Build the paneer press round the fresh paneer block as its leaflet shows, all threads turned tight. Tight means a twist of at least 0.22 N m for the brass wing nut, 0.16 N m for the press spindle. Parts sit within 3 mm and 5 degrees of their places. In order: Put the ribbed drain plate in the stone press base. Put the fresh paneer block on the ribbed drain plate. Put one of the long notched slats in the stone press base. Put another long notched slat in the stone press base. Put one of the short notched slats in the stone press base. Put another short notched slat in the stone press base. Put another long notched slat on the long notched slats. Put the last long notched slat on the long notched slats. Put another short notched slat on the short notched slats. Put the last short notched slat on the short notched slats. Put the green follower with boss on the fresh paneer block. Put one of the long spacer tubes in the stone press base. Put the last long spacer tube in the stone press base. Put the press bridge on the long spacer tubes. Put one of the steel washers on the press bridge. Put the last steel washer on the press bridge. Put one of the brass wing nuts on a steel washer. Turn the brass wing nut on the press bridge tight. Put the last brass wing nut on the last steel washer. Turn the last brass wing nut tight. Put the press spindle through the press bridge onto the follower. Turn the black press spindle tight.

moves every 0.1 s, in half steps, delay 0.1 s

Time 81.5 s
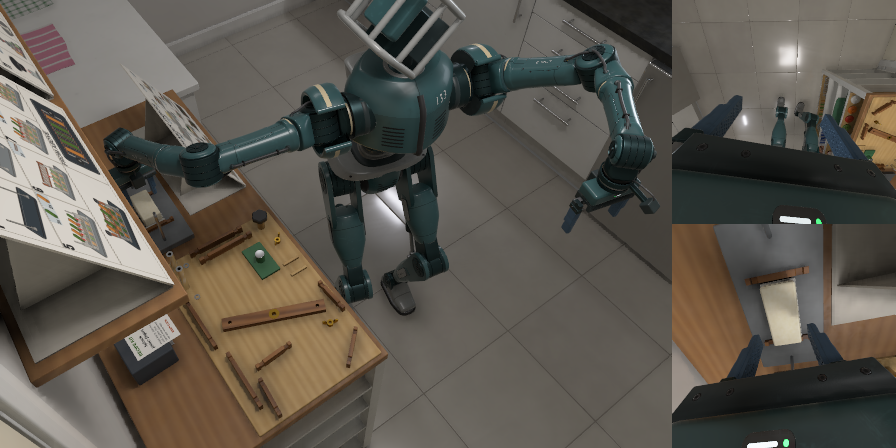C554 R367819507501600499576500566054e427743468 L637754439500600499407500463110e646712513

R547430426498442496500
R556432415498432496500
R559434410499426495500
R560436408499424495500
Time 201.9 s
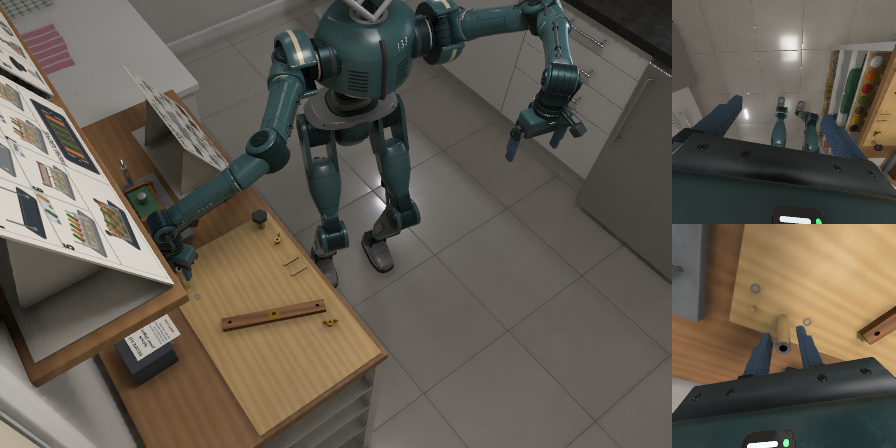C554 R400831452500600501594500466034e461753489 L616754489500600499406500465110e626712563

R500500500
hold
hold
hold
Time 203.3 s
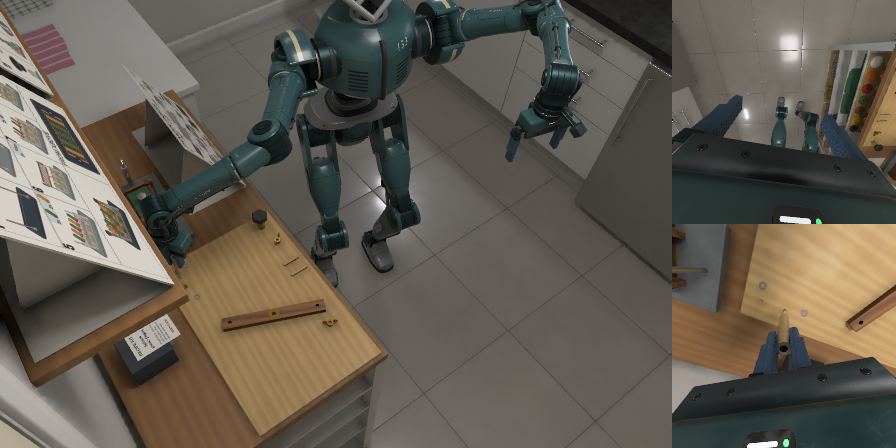C554 R399814453500600500594500466017e462743489 L616754489500600499406500465110e626712563

R467426562500506500500
R458432580500506500500
R450440594500508500500
R447448599500508500500
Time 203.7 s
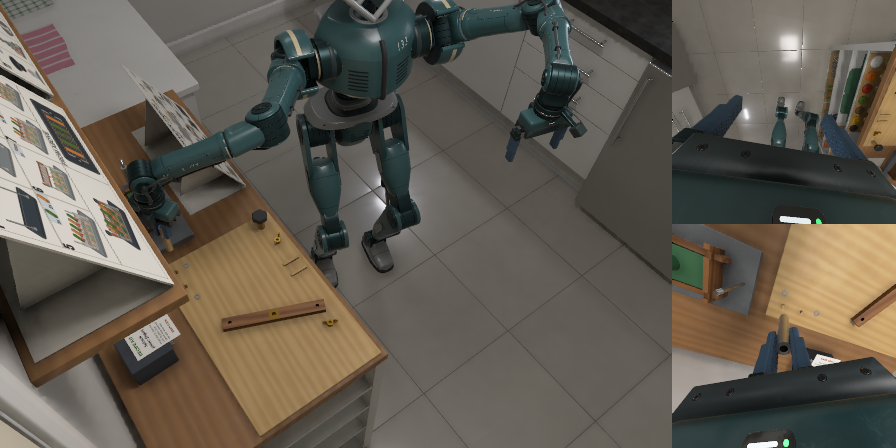C554 R390799469500600500592499461017e461732492 L616754489500600499406500465110e626712563

R450462594503508499500
R457476579503506499500
R469488558502506501500
R480494539
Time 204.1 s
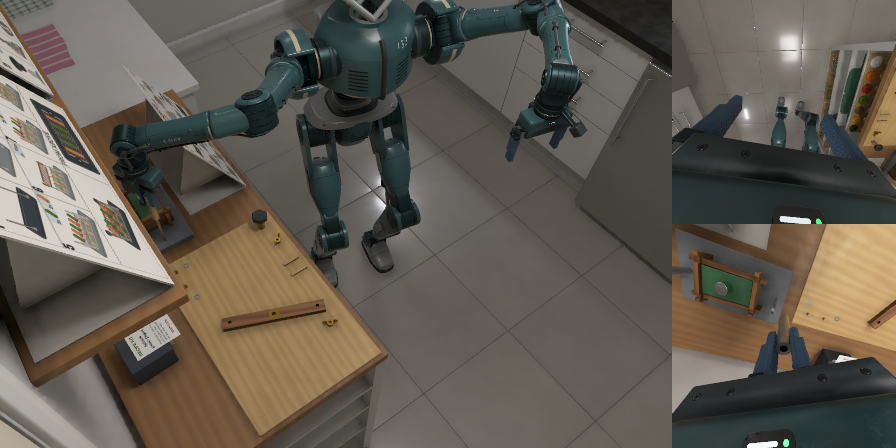C554 R381793485501600500590499457017e455728494 L616754489500600499406500465110e626712563

R489498519
hold
R500500500500500500500
hold
hold
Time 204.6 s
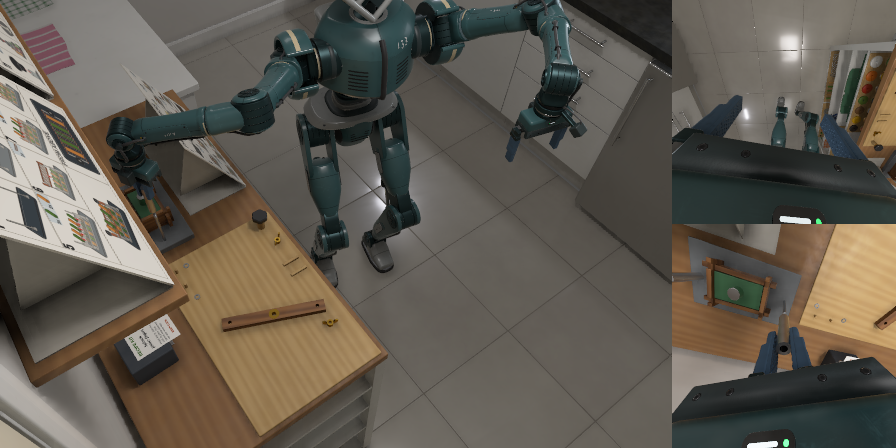C554 R380793488501600500590500456017e454727495 L616754489500600499406500465110e626712563

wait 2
R501502498
hold
R500506500
R500510500e496498502
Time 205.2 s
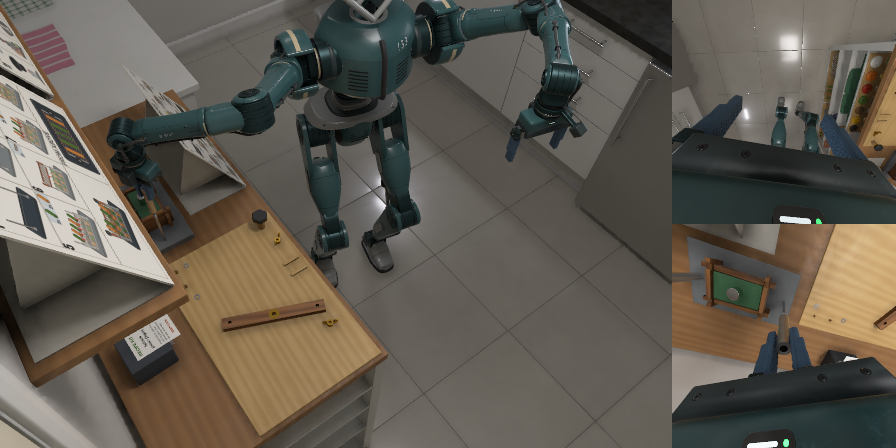C554 R380794487501600500590500456017e454728495 L616754489500600499406500465110e626712563

R500514500
R500512500
R500508500
R500506500
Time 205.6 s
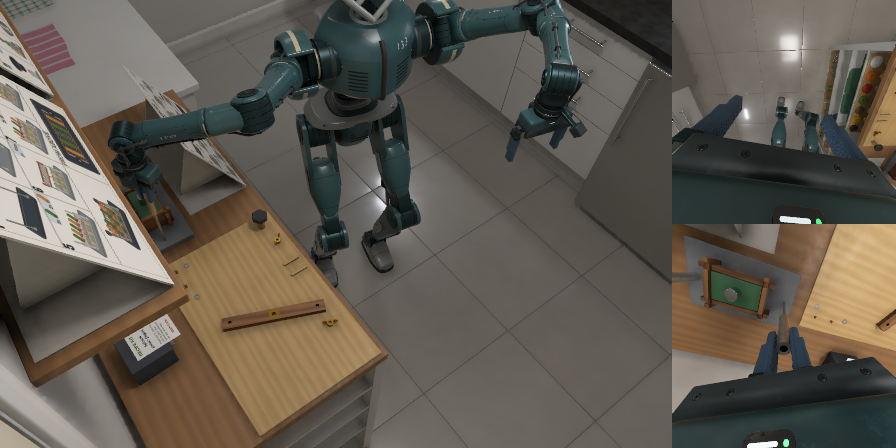C554 R380796487501600500590500456017e454728495 L616754489500600499406500465110e626712563

hold
hold
hold
R500514500
R500530500
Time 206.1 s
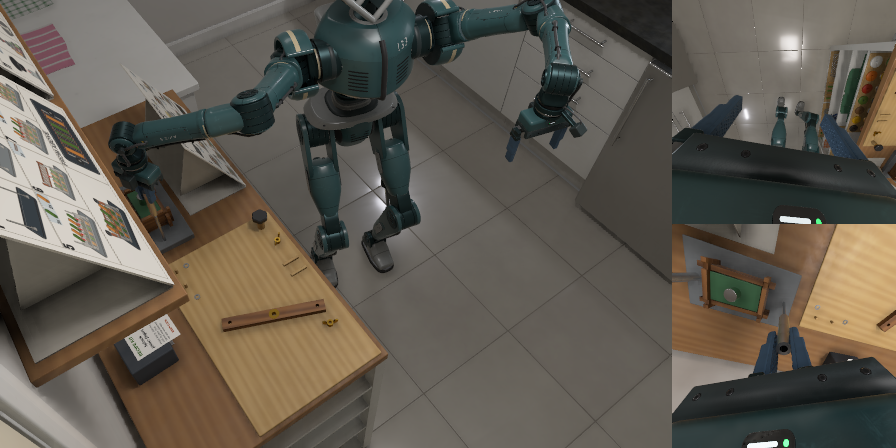C554 R380798487501600500590500456017e454728495 L616754489500600499406500465110e626712563

R500550500
R500564500
R500572500
R500572500
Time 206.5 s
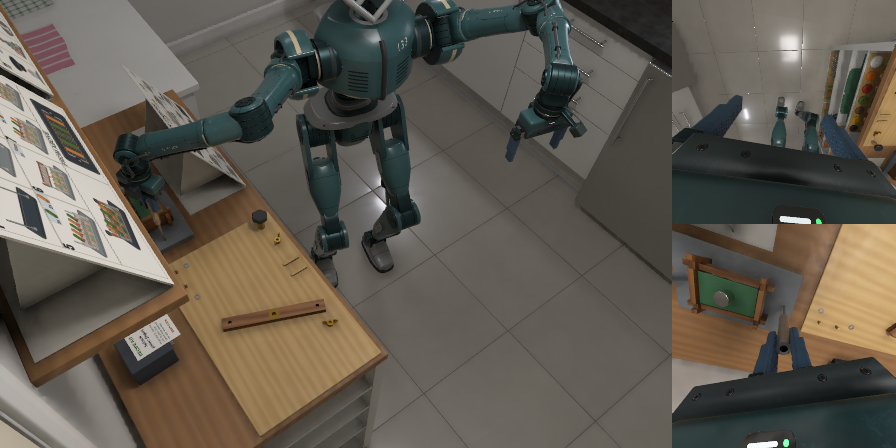C554 R380810487501600500590500456017e452734493 L616754489500600499406500465110e626712563

R500570500
R500568500
R500558500
R500544500
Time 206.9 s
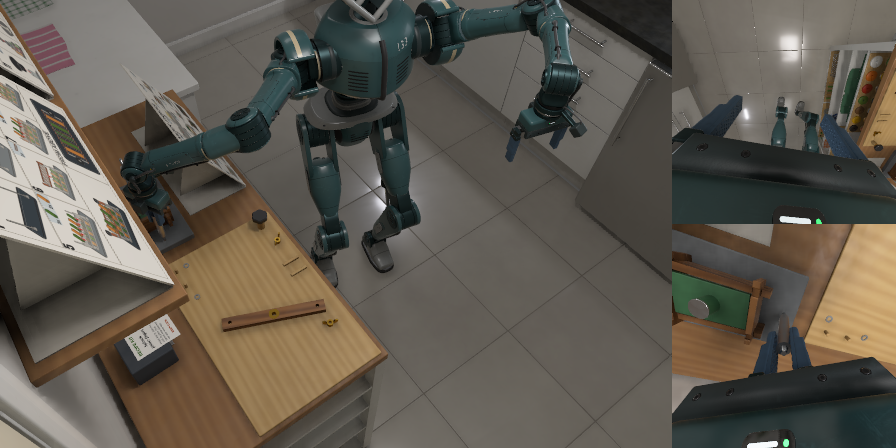C554 R380824487501600500590500456017e450741492 L616754489500600499406500465110e626712563

R500526500
R500512500
R500504500
hold
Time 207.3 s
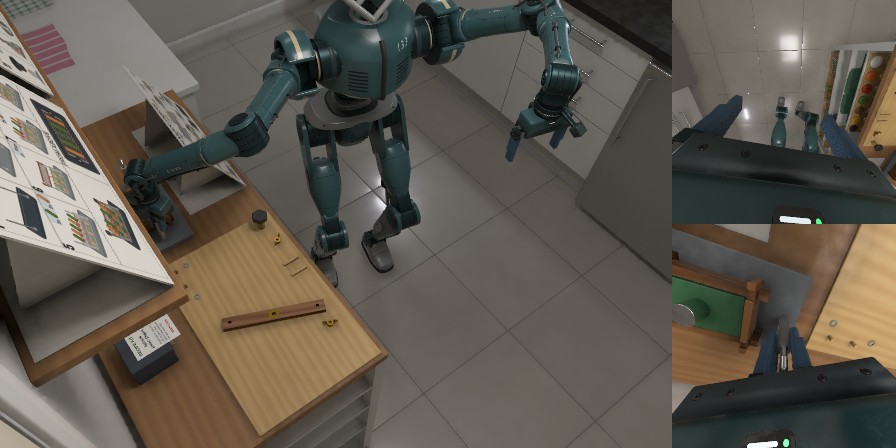C554 R380827488501600500590500456017e449743492 L616754489500600499406500465110e626712563

hold
R500502500500500500510
R500502500500500500507
hold
hold
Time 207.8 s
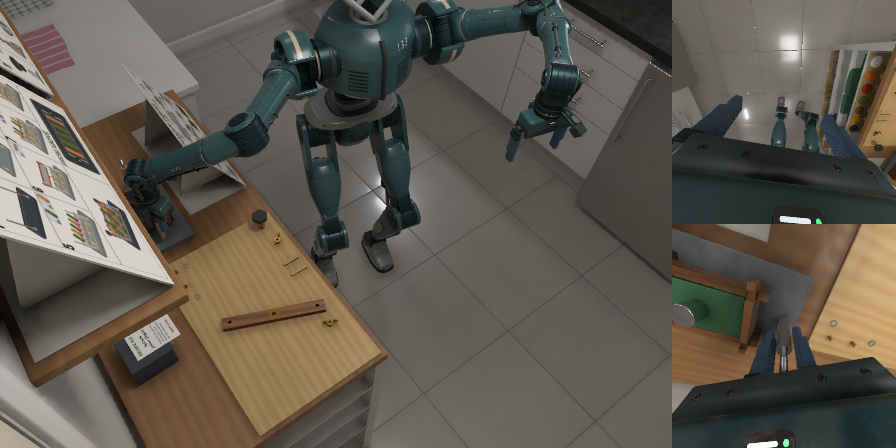C554 R380828488501600500590500456024e449743492 L616754489500600499406500465110e626712563

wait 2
R500490500
R500478500
R501460498
R501446498
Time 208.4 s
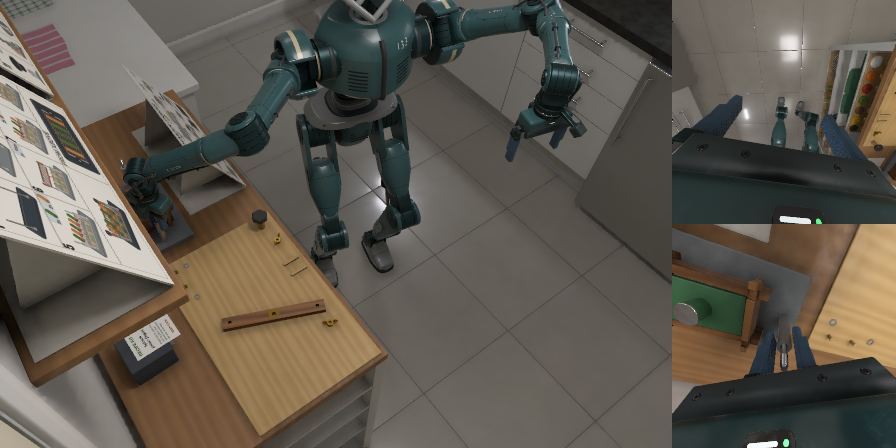C554 R380825488500600500590500456024e450741492 L616754489500600499406500465110e626712563

R500430500
R502424501
R508432493500492500500e515460506
R521448484500482500500
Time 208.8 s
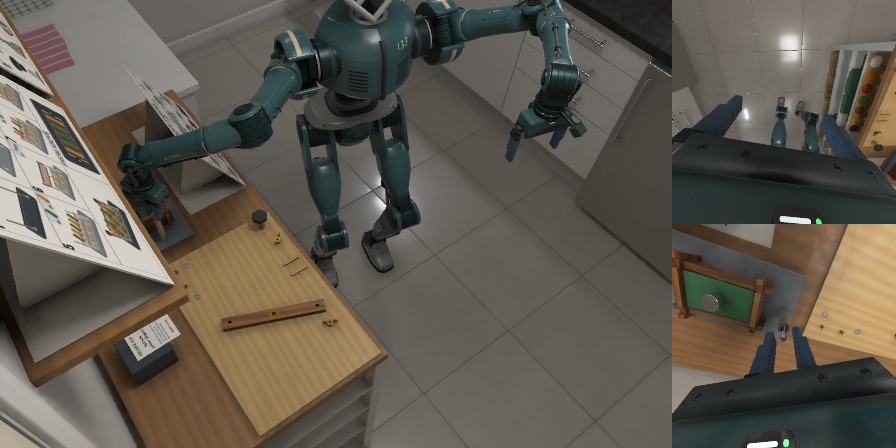C554 R380810487500600500590500457024e453733493 L616754489500600499406500465110e626712563

R540474467500466500500
R558500452501450498524
R575524439501436498500
R583538433500428500500
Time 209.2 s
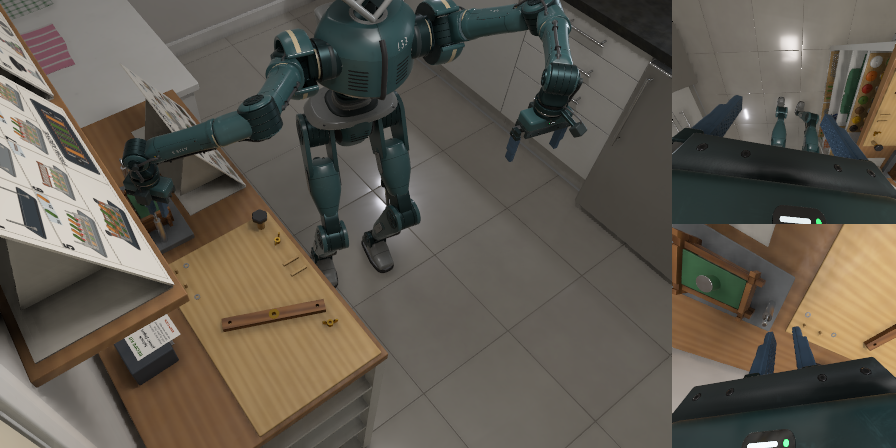C554 R390806480501600500599499484024e462731492 L616754489500600499406500465110e626712563

R588546428500424500500
R588546428500422500500
R590546428500422500500
R590546428500422500500e545516498
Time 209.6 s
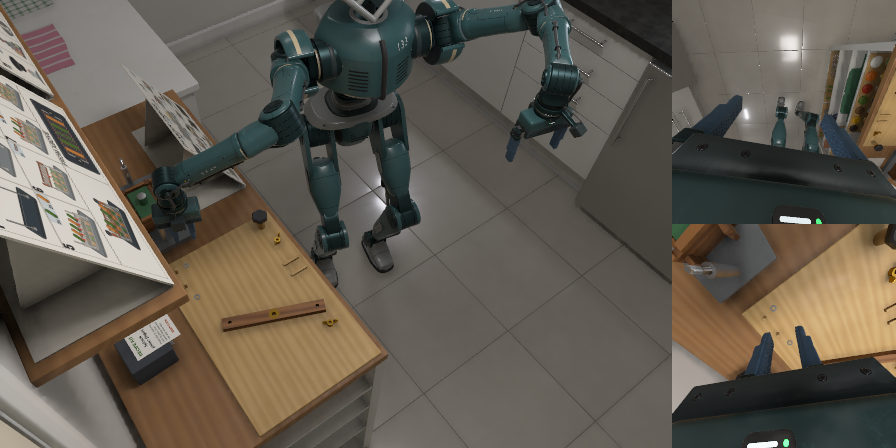C554 R408816465501600500592499538041e474734491 L616754489500600499406500465110e626712563

R589546427500424500500
R588544428500424500500
R588546428500424500500
R588546428500424500500
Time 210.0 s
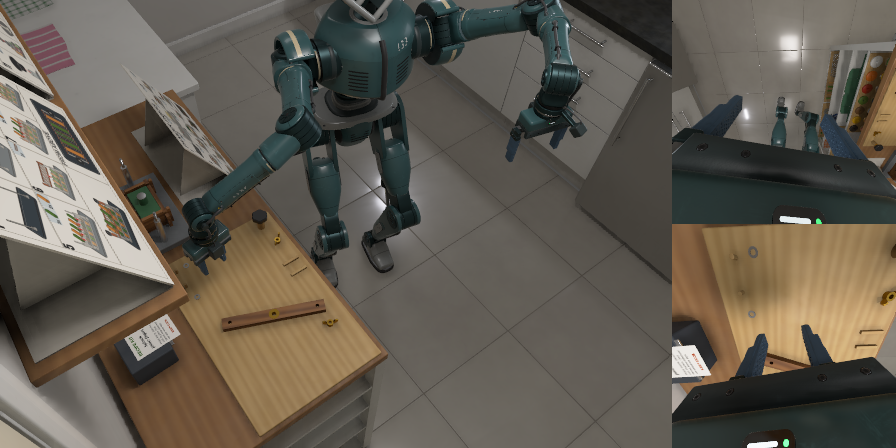C554 R427825450501600501558499581048e482739491 L616754489500600499406500465110e626712563

R589546427498424499500
R588544428498424499500
R581540436498432499500
R568534447500442500500
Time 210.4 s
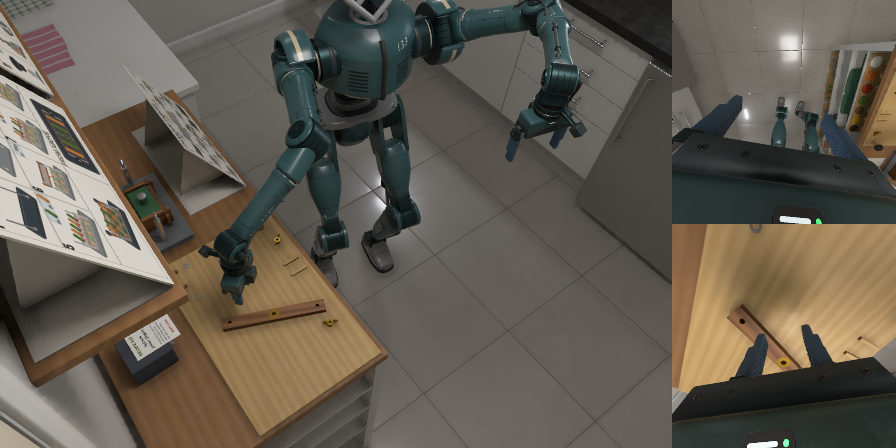C554 R445835435500600501507499600048e485749490 L616754489500600499406500465110e626712563

R548524461500458500500
R528516475498474499500
R514508487498488499500
hold
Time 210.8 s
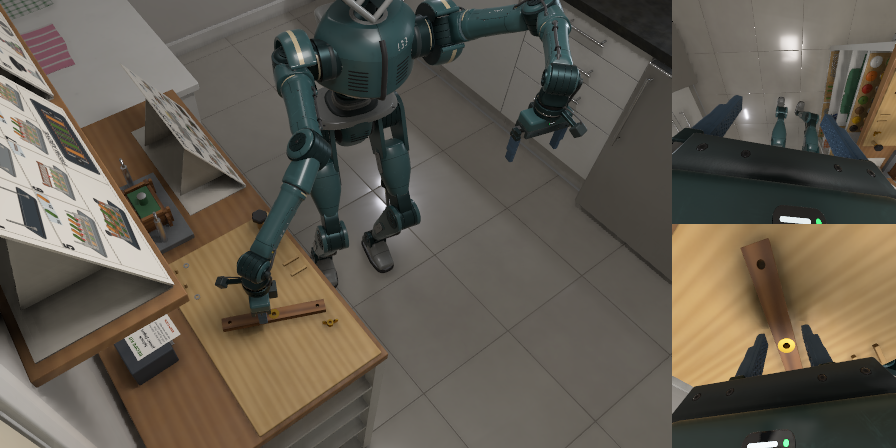C554 R454840428500600501479499598048e484754489 L616754489500600499406500465110e626712563

hold
R500500500500500500500
hold
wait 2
R499510502
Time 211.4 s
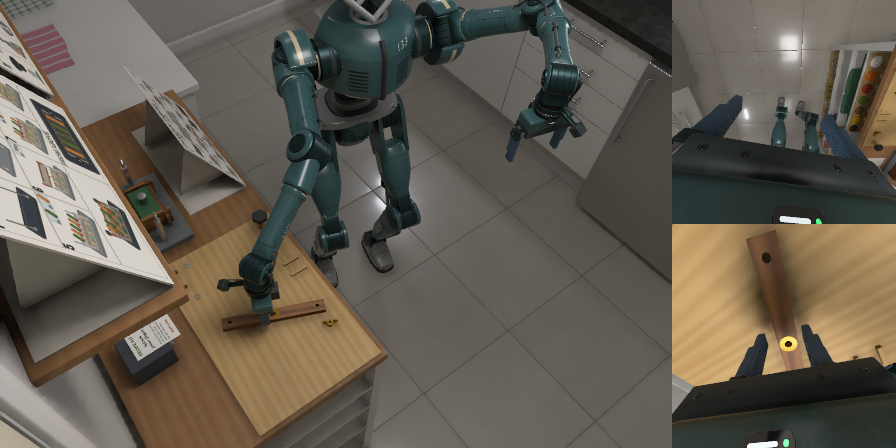C554 R454840428500600501479499598048e484755489 L616754489500600499406500465110e626712563

R499520502
R500530500
R500532500
R500524500
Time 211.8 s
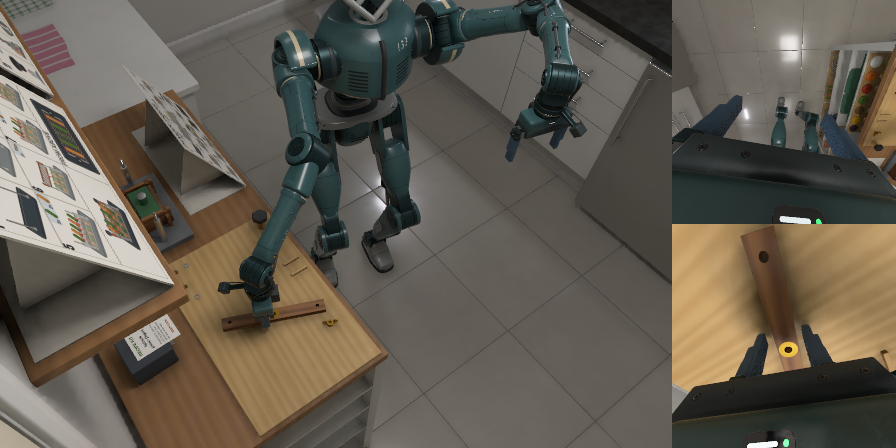C554 R454845428500600502479499598048e483758489 L616754489500600499406500465110e626712563

R500512500
R500504500
hold
hold
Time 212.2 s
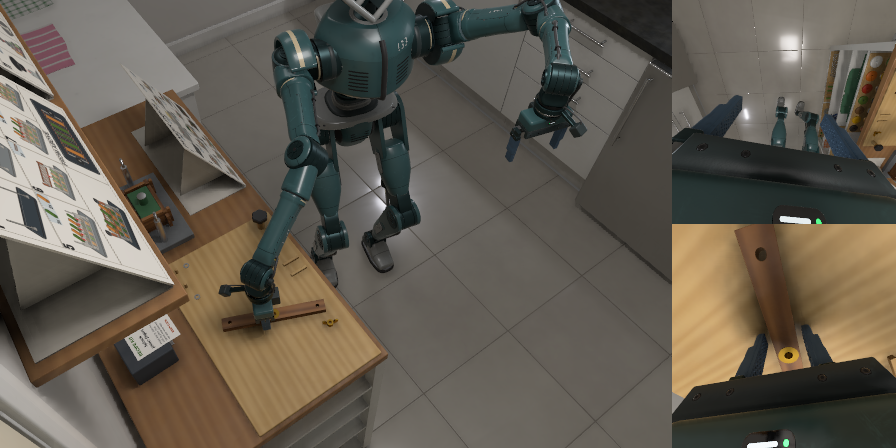C554 R454847428500600501479499598048e483760489 L616754489500600499406500465110e626712563

R500500500500500500460
R500500500500500500460
R500500500500500500460
R500500500500500500461
hold
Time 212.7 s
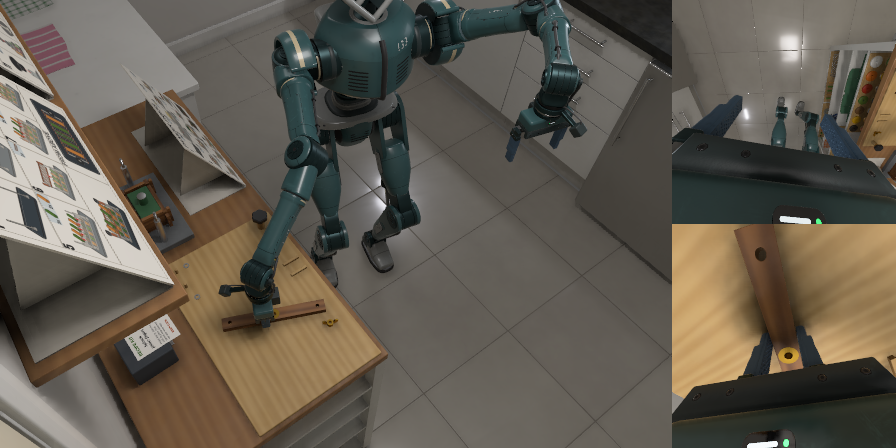C554 R454847428500600501479499598032e483760489 L616754489500600499406500465110e626712563

hold
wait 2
R500494500
R496488502
R487474511500504500500e512478503
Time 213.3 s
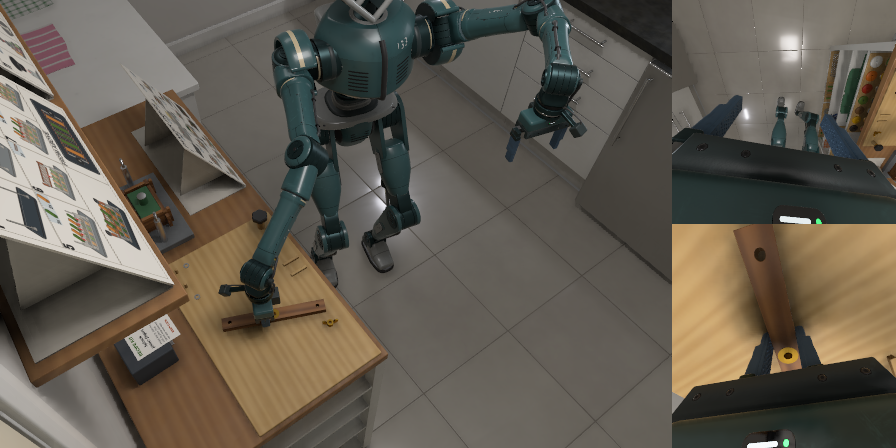C554 R454846428500600501479499598031e483759489 L616754489500600499406500465110e626712563

R475458523500510500500e520464502
R458442540500516500500
R442434556500522500500
R428430569500526500500
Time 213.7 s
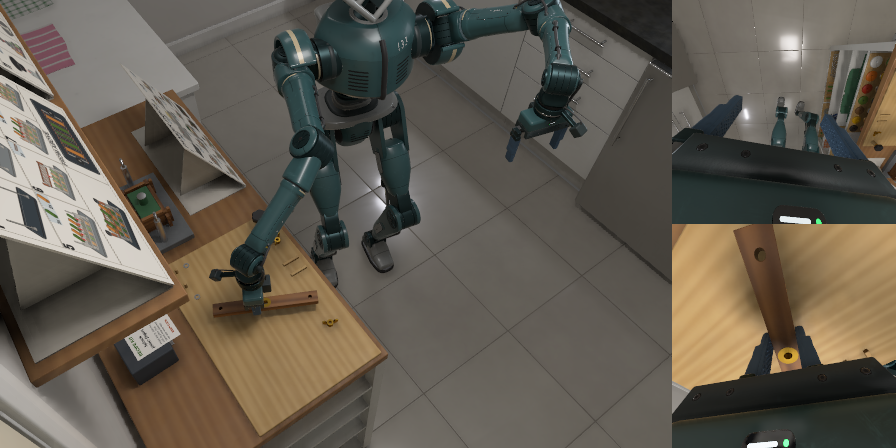C554 R446835436500600501489499599031e487748490 L616754489500600499406500465110e626712563

R421430577502528501500
R417430579503530499500
R417430579501530498500
R414432580500530500500
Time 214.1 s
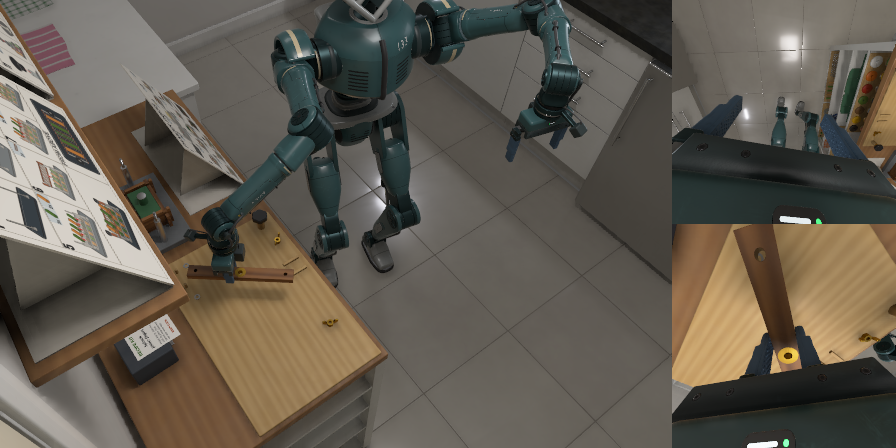C554 R429821452501600500510499599031e484735492 L616754489500600499406500465110e626712563

R417432579502530501500e465446512
R417436579502530501500
R416442581500532500500
R412458583500532500500
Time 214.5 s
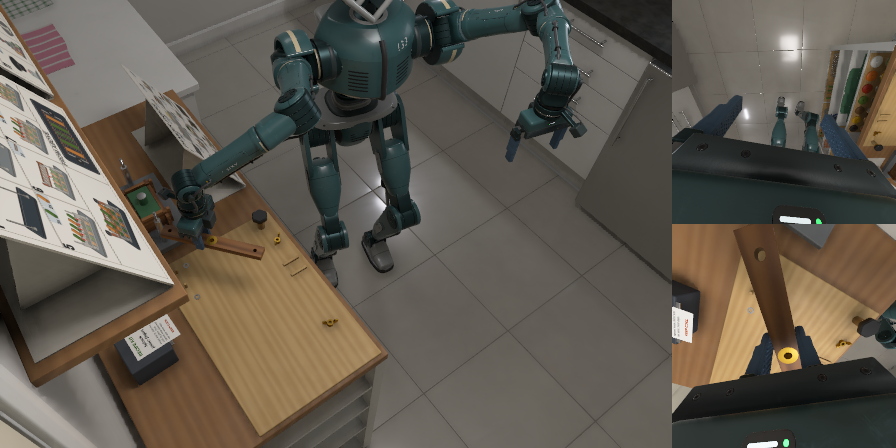C554 R412807468501600500532500595031e477725494 L616754489500600499406500465110e626712563

R411474585501532498500
R408492588503534499500
R405504588502534501500
R404510590500534500500
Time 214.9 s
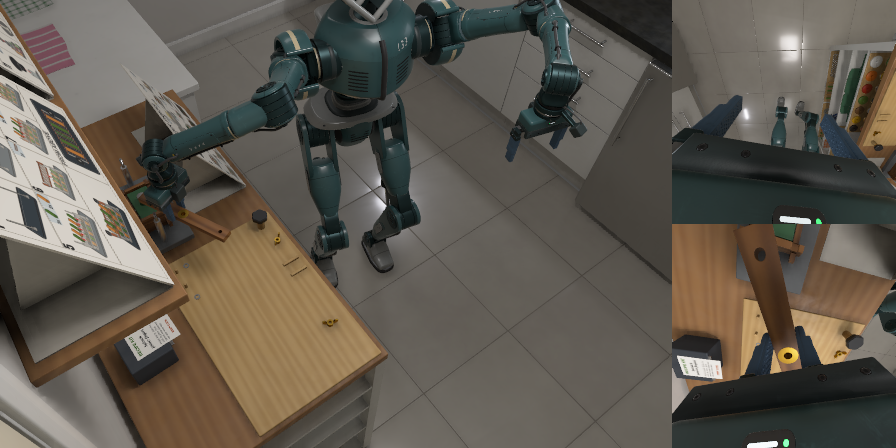C554 R393805486501600501554499584031e462723495 L616754489500600499406500465110e626712563

R406512591500534500500
R406512591500534500500
R408512588499534502500
R414510580499532502500
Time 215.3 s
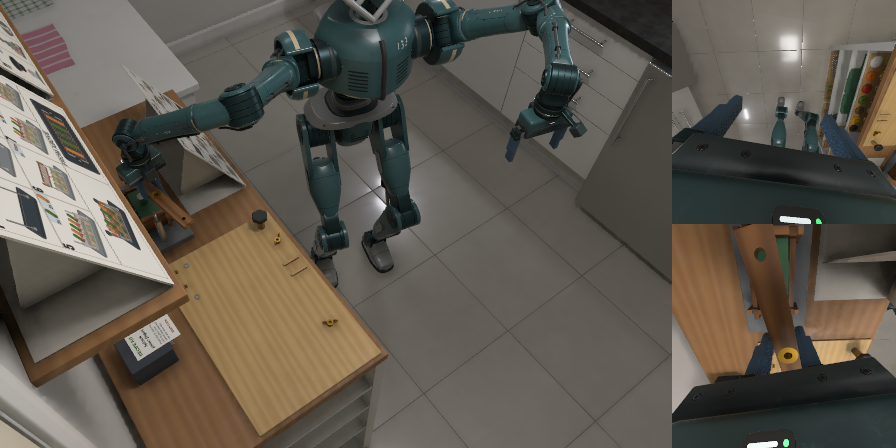C554 R373807505502600500573499568031e443727499 L616754489500600499406500465110e626712563

R428508569502526501500
R449506549502520501500
R468504532499512502500
R485502514499506502500
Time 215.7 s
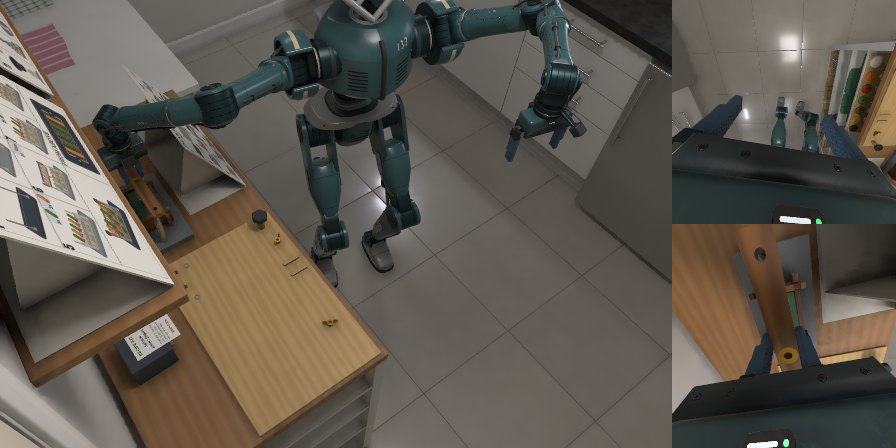C554 R361809516501600500582499557031e431730503 L616754489500600499406500465110e626712563

R495500504
hold
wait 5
R498502499
R498506499
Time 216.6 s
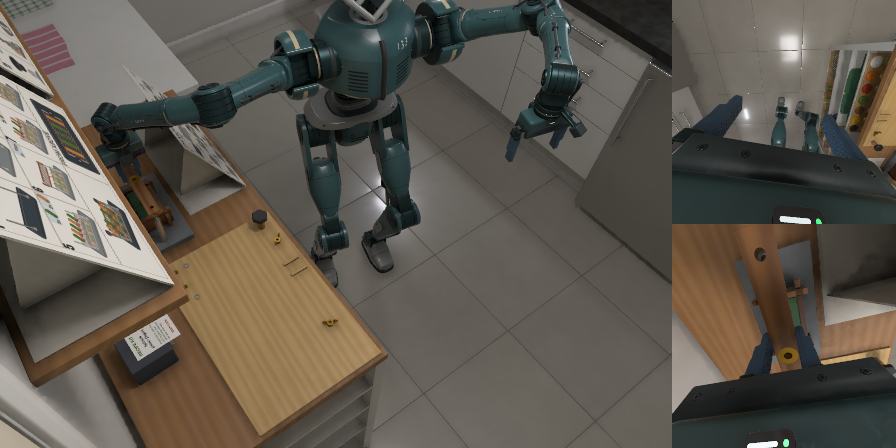C554 R361809516501600500583499556031e431731503 L616754489500600499406500465110e626712563

R500510500e495496504
R500510500
R500508500
R500508500
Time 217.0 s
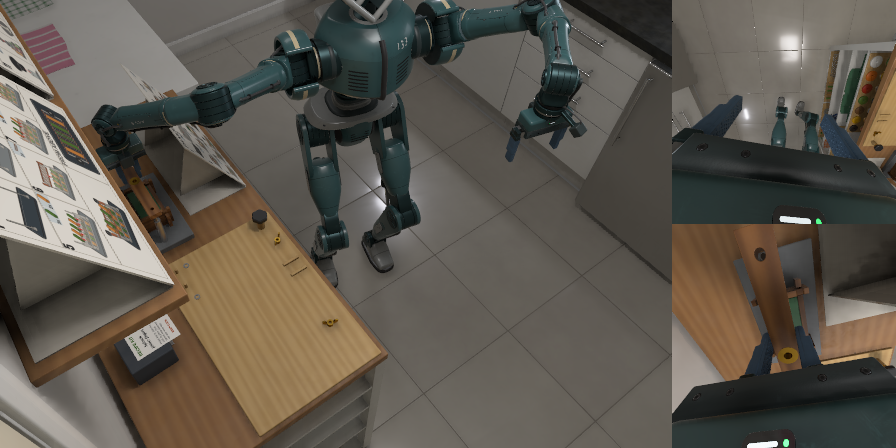C554 R360811516501600500583499556031e430730504 L616754489500600499406500465110e626712563

R500506500
hold
hold
hold
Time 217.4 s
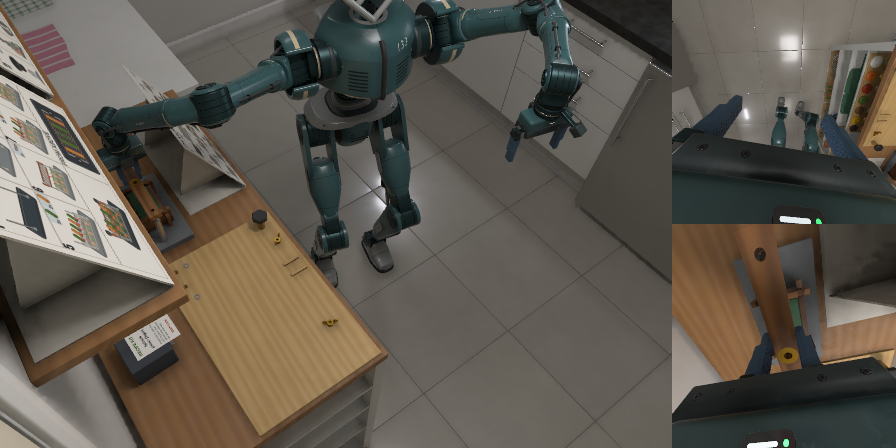C554 R360812516501600500583499556031e429731504 L616754489500600499406500465110e626712563

R500504500
R500512500
R500520500
R500522500
R500524500
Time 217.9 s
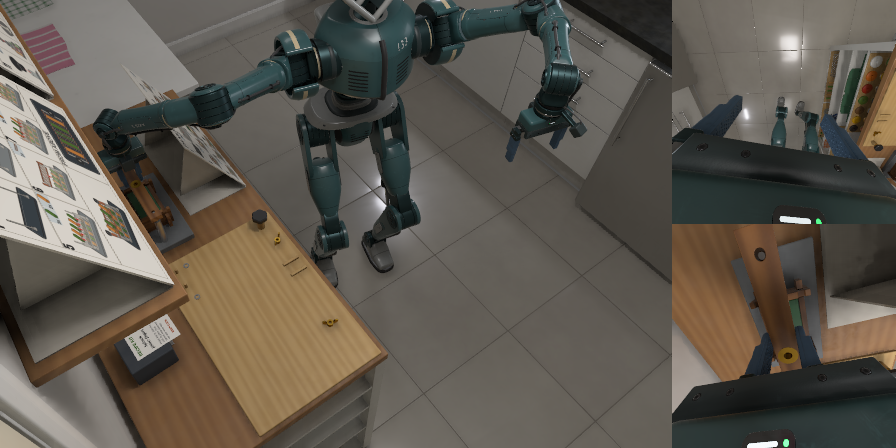C554 R360815516501600500583499556031e429732504 L616754489500600499406500465110e626712563

R500522500
R500518500
R500514500
hold
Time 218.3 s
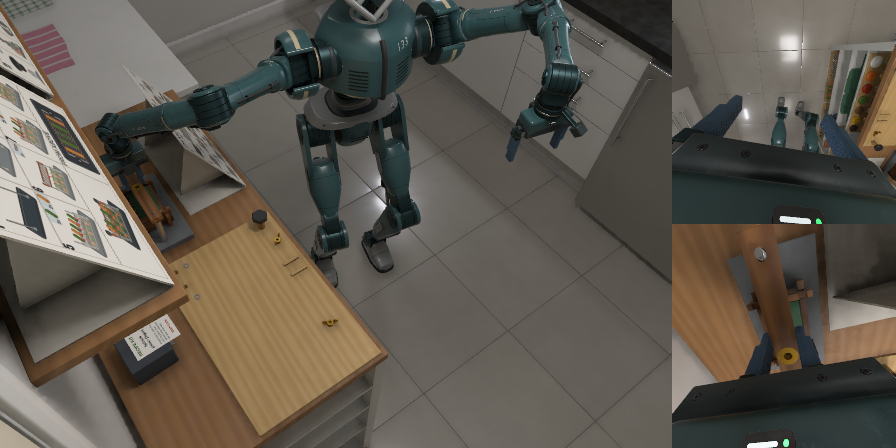C554 R360818516501600500583499556032e428733504 L616754490500600499406500465110e626712563

hold
R500508500
R500502500
R500496500502500501500
R500492500505500503500
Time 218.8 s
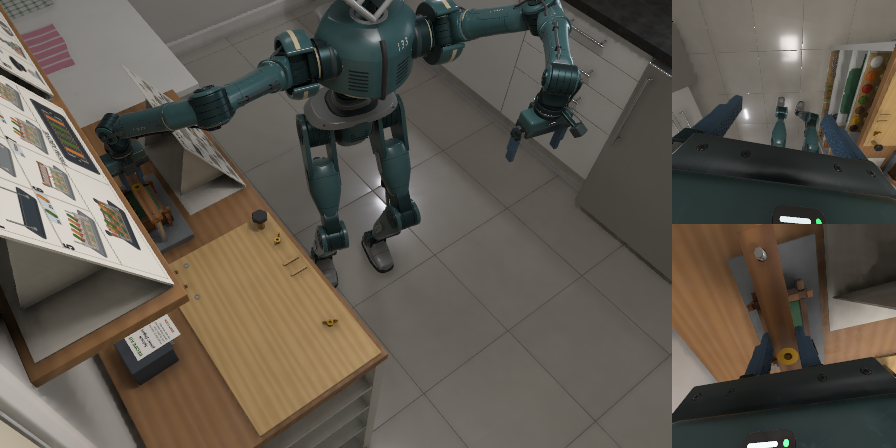C554 R360818516501600500583499556031e428733504 L616754489500600499406500465110e626712563

R500494500507500504500
R500502500507500504500
R500510500
R500512500
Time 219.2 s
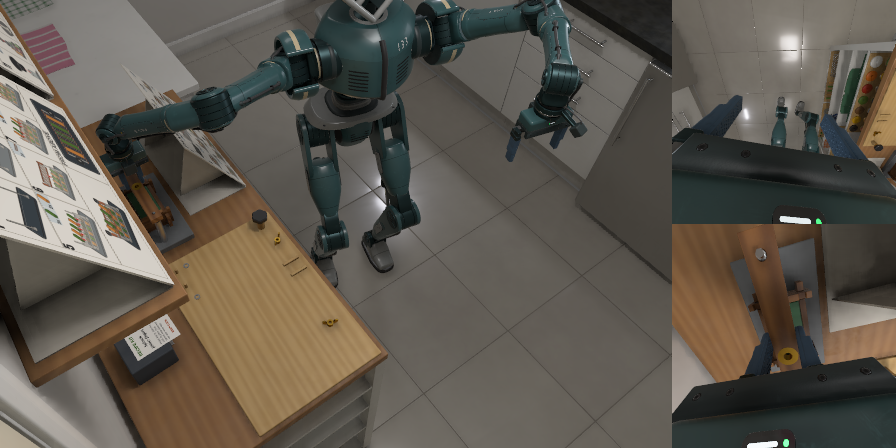C554 R360817516499600504583499556032e430734502 L616754489500600499406500465110e626712563

R500512500
R500514500
hold
hold
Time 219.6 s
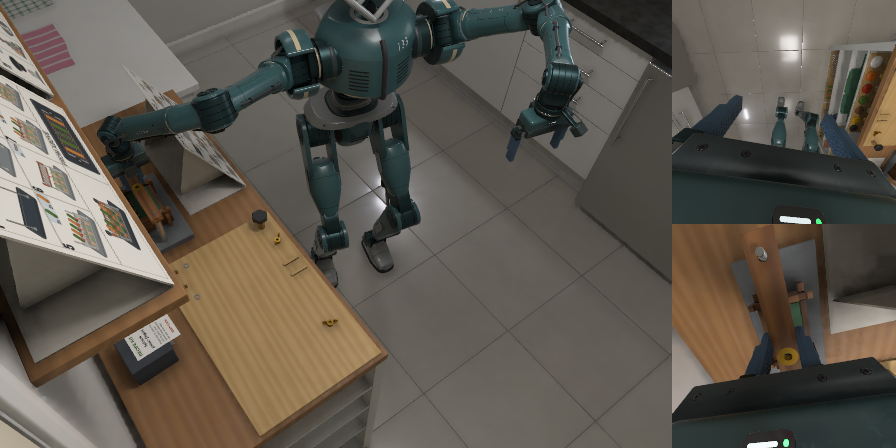C554 R360818516498600504583499556031e430734502 L616754490500600499406500465110e626712563

R500508500
R500502500
R500496500502500501500
R500492500505500503500
R500494500507500504500
